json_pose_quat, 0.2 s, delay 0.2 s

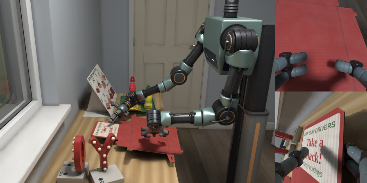R 644 -99 809, 55 74 -39, 23 -58 -78, 44, tips 0 -31 145, 12 30 147, -12 30 147. L 389 29 803, -8 -69 -72, -99 11 0, 44, tips 0 31 129, 12 -30 130, -12 -30 131. Base. Camera 478 1304 1485, 0 -95 -32, -100 -1 1
{"right": {"position": [0.644, -0.099, 0.809], "rotation": [0.455, -0.833, 0.034, -0.314], "gripper": 0.044, "thumb": [0.000, -0.031, 0.145], "index": [0.012, 0.030, 0.147], "middle": [-0.012, 0.030, 0.147]}, "left": {"position": [0.389, 0.029, 0.803], "rotation": [0.278, 0.618, -0.692, 0.248], "gripper": 0.044, "thumb": [0.000, 0.031, 0.129], "index": [0.012, -0.030, 0.130], "middle": [-0.012, -0.030, 0.131]}, "base": [0.000, 0.000, 0.000]}

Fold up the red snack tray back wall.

{"right": {"index": [0.012, 0.029, 0.147]}, "left": {"position": [0.396, 0.013, 0.758], "rotation": [0.294, 0.610, -0.689, 0.260], "thumb": [0.000, 0.032, 0.130], "middle": [-0.012, -0.030, 0.130]}}
